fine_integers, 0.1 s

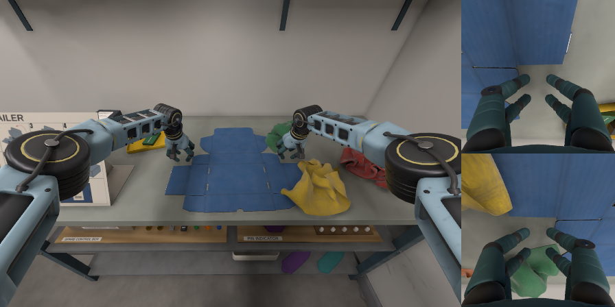R 699 -238 852, 33 2 -95, -4 100 0, 24, tips 19 -20 131, 19 20 131, -19 20 131, -19 -20 131. L 683 200 851, 25 1 -97, -4 100 0, 24, tips 19 20 131, 19 -20 131, -19 -20 131, -19 20 131. Base. Camera 140 0 1329, 76 0 -65, 0 -100 0
69927,-23787,85164,-558,28083,126,2392,1858,-1993,13123,1857,2019,13138,-1857,2019,13138,-1857,-2020,13138,68258,20009,85050,-569,28830,97,2366,1857,1986,13113,1857,-2000,13126,-1857,-1970,13127,-1857,1995,13100,0,0,0

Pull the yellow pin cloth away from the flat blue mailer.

69521,-23651,83965,-559,28089,118,2429,1858,-2014,13128,1857,2052,13146,-1857,2052,13146,-1857,-2053,13147,67860,19993,83826,-579,28829,95,2353,1857,1961,13152,1857,-2036,13135,-1857,-2005,13136,-1857,2045,13131,0,1,-2
